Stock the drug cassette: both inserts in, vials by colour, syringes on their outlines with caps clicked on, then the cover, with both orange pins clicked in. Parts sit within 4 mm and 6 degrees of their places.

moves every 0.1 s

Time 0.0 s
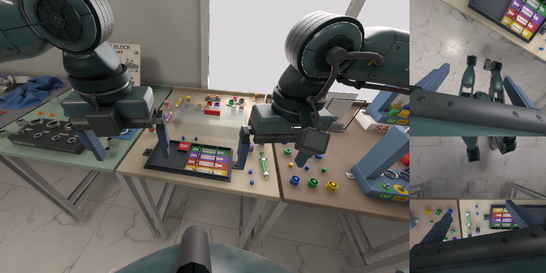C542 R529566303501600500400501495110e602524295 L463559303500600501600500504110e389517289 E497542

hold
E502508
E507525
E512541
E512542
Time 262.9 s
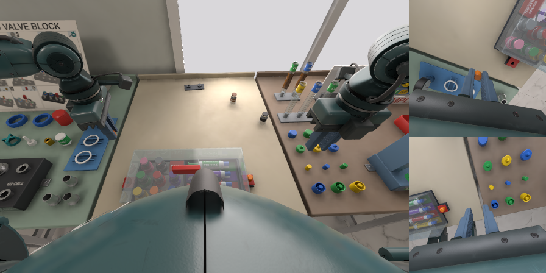C552 R562580306500600499600500502022e625538267 L433589323500600500520500402015e374519278 E500552

B500500566
B500500559
B500500551
B500500542
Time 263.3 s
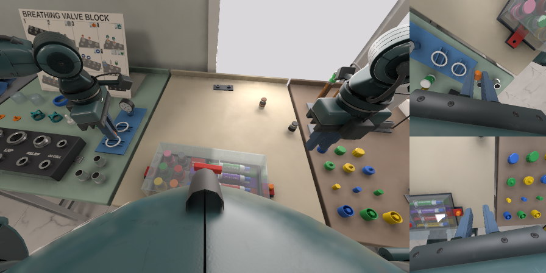C552 R562580306500600499600500502022e625538265 L433589323500600500520500402015e375519280 E500552

B500500533
B500500522
B500500512
hold
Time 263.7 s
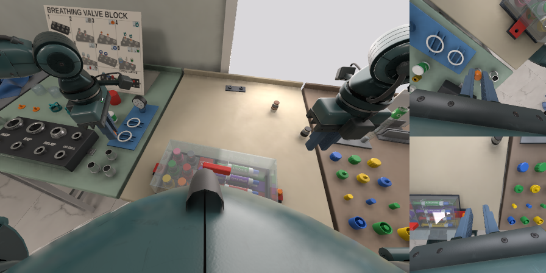C552 R562580306500600499600500502022e625538267 L433589323500600500520500402015e374519278 E500552

hold
hold
hold
L509505495500504500500
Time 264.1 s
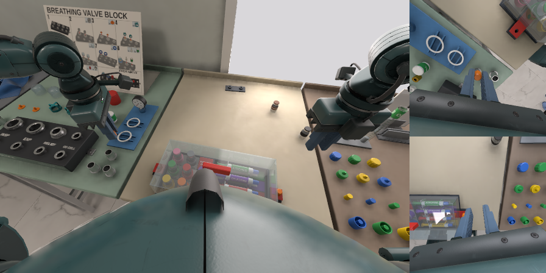C552 R562580306500600500600500502022e625538267 L433589323500600500520500402015e374519278 E500552

L520510489500509500500
L534517482500514500500
L543522477500518500500
L547524475500520500500e527502533
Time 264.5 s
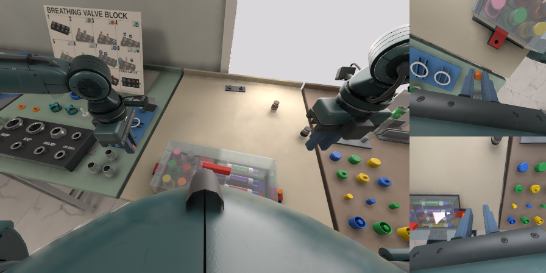C552 R562580306500600500600500502022e625538267 L446596316500600500501500400015e380520286 E500552

L545523476500519500500e533501534
L535518481500515499500
L524512486500510499500
L512506493500505499500
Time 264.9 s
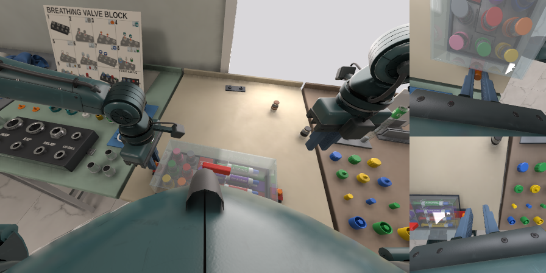C552 R562580306500600500600500502022e625537267 L462604307500600500478500403015e391521297 E500552

hold
hold
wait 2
L500501501
L500503502
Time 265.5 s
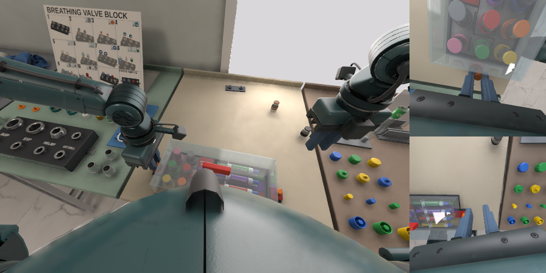C552 R562580306500600500600500502022e625537267 L462604307500600500477500403015e392521298 E500552

L500505502500500501500
L500505501
L500505501
L500505501
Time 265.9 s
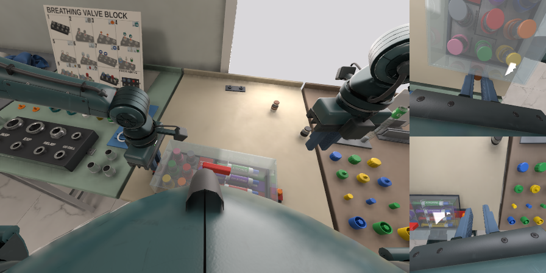C552 R562580306500600500600500502022e625537267 L462606307499600500477500403015e393522299 E500552

L500505500
L500505500
L500505500
L500505500
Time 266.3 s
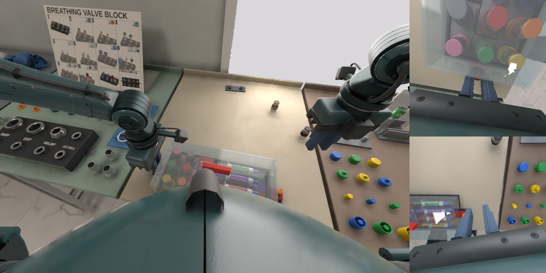C552 R562580306500600500600500502022e625537267 L462608308499600500477500403015e393524299 E500552

hold
L500500500
hold
hold
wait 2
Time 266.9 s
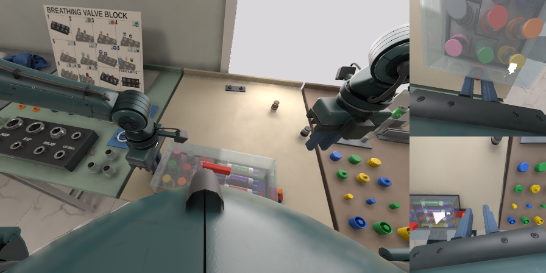C552 R562580306500600500600500502022e625537267 L462608307499600500477500403015e393524299 E500552

hold
L500500500500500500510
hold
hold
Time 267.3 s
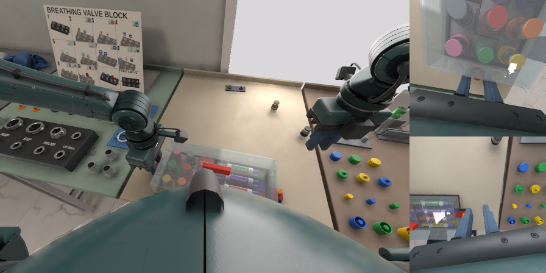C552 R562580306500600500600500502022e625537267 L462608307499600500477500403025e393524299 E500552

hold
L500498500
L500494500
L499491500
L499490500
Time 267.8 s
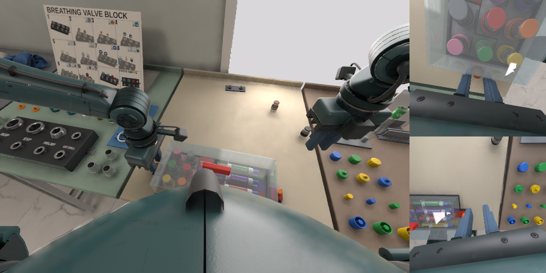C552 R562580306500600500600500502022e625537267 L462606307499600500477500403025e393523299 E500552

L500491500
L500495500
hold
hold
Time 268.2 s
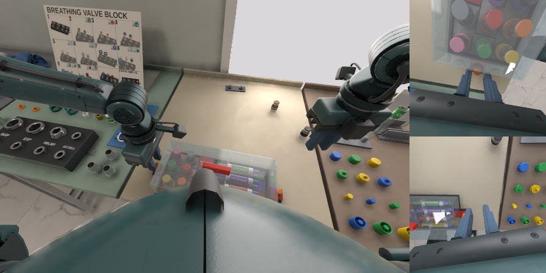C552 R562580306500600500600500502022e625537267 L462604307499600500477500403025e392522298 E500552

L500500500500500500476
hold
hold
hold
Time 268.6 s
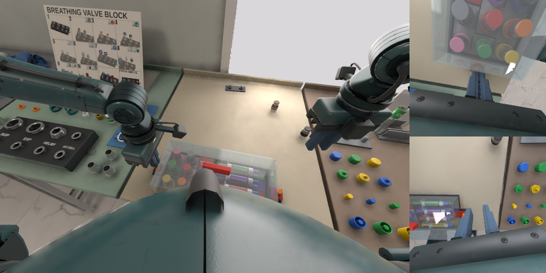C552 R562580306500600500600500502022e625537267 L462604307499600500478500403000e392522298 E500552

hold
hold
L500501500
L500504500
L500507500
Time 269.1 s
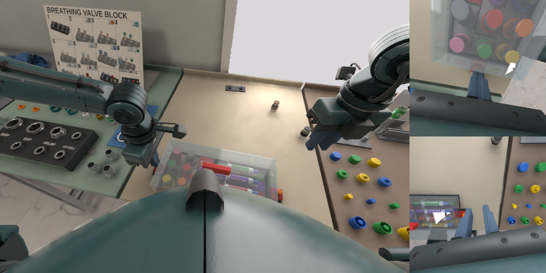C552 R562580306500600500600500502022e625537267 L462604308499600500477500403000e392522298 E500552

L500508500
L500507500
L500510500
L500513500
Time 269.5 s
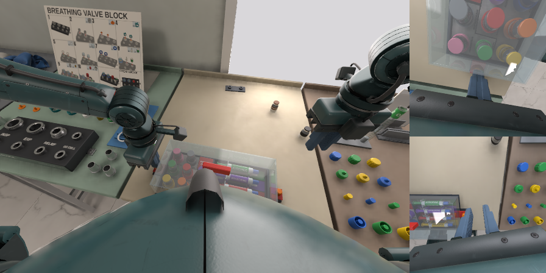C552 R562580306500600500600500502022e624538267 L462606308499600500477500403000e392523299 E500552

L499514499
L499513499
hold
L499511500
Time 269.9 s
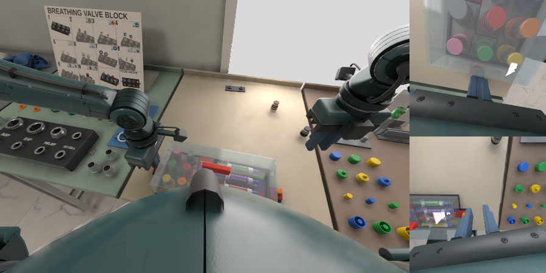C552 R562580306500600500600500502022e624538267 L462607308499600501477501403000e392524299 E500552

L499507500
L499503499
L500499500
L500496500
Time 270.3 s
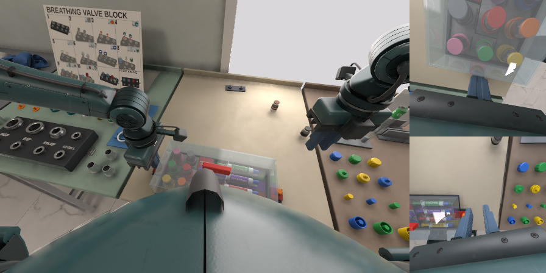C552 R562580306500600500600500502022e625537267 L462606307499600500477500403000e392523299 E500552

L500496500
hold
hold
R500500500500500500538 L500489500
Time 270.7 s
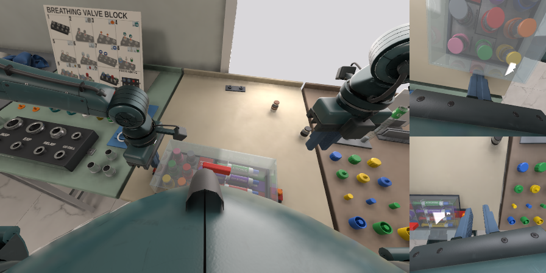C552 R562580306500600500600500502022e625537267 L462605307499600500478500403000e392523298 E500552

L497478500500499500540e495487493
L486469499500495500540e484482482
L473465499500489500540
L460467498500484500540
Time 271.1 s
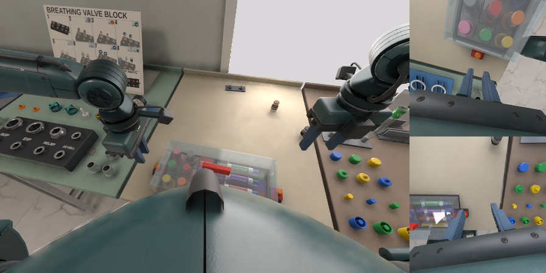C552 R562580306500600500600500502058e624537267 L454592307499600500488500401024e385517291 E500552

L451473497500481500540
L450478497500480500532
L454480497499481500500
L464484498499485500500
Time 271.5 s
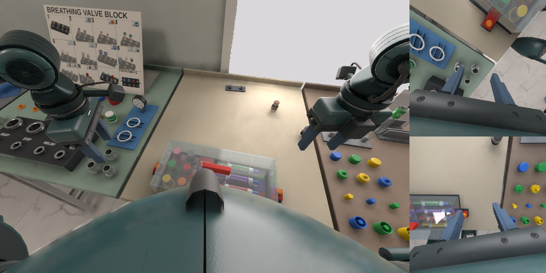C552 R562580306500600500600500502060e625537267 L434582306501600500516500401060e370520271 E500552

L475490499500490501500e489505477
L488495500500495501500e496500490
hold
hold
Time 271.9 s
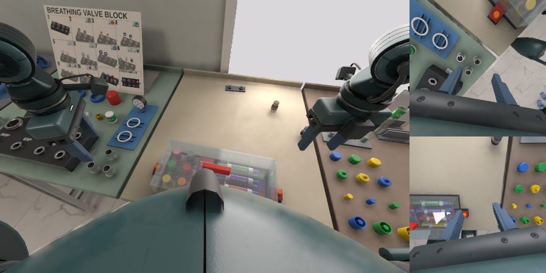C552 R562580306500600500600500502060e625537267 L429580306500600500522500403060e367521264 E500552

L500501500
hold
hold
hold
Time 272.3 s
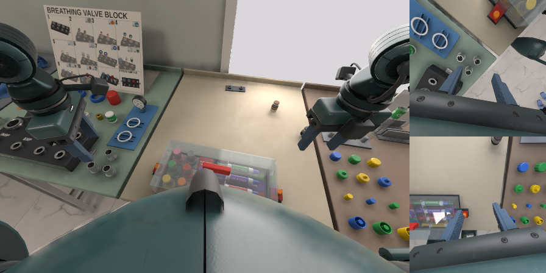C552 R562580306500600500600500502060e625537267 L429580306500600500522500403060e367521264 E500552

hold
hold
hold
hold
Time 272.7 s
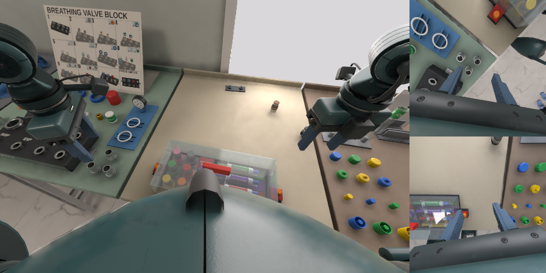C552 R562580306500600500600500502060e625537267 L429580306500600500522500403060e367521264 E500552

done
